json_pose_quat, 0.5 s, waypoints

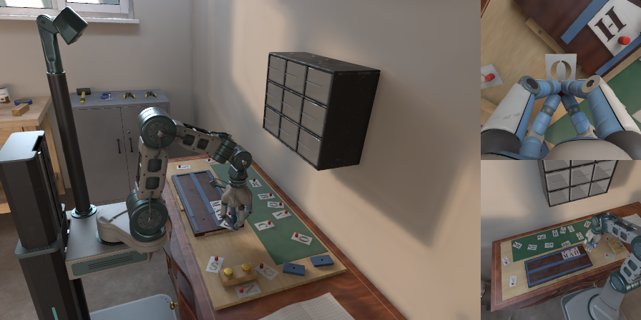R 454 -128 79, 0 0 -100, 100 -4 0, 6, tips 0 -12 158, 13 0 158, 0 13 158, -13 0 157. Base. Camera 91 -989 775, 36 83 -43, 93 -37 4
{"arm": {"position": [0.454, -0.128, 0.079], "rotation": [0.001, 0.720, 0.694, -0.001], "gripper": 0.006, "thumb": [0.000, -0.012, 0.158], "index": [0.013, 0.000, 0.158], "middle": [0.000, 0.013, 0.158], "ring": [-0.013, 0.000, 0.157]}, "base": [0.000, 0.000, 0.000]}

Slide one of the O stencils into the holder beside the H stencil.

{"arm": {"position": [0.475, -0.063, 0.069], "rotation": [-0.001, 0.399, 0.917, 0.002], "gripper": 0.000, "thumb": [0.000, -0.002, 0.153], "index": [-0.002, 0.000, 0.150], "middle": [0.000, -0.002, 0.150], "ring": [-0.001, 0.000, 0.151]}}
